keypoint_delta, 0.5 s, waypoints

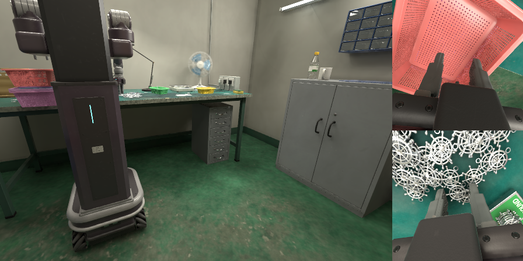R -631 198 1516, 0 100 -8, -16 -8 -98, 36. L -920 -51 1142, 1 100 -1, 79 0 62, 42. Base. Camera 963, 1 32 95, 100 -2 0

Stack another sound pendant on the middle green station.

R498445500498500495503501504 L500500500 B500500500
